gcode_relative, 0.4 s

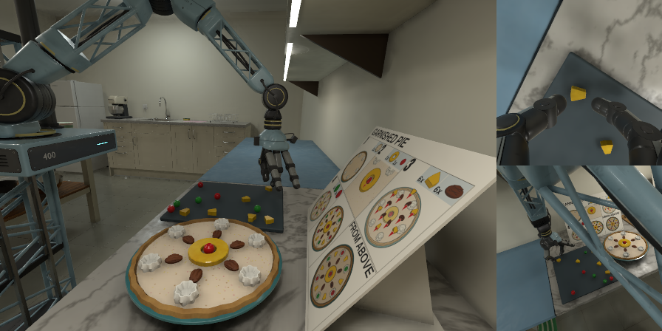R 763 165 59, 0 -1 -100, 41 -91 1, 33, tips 0 -29 176, 30 124 157, 0 27 178, -30 122 159. Camera 714 -603 305, -4 97 -25, 100 5 3

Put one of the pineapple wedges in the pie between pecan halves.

G91 G1 X0.0 Y1.2 Z-18.8 A0.0 B0.0 C0.5 S32.7
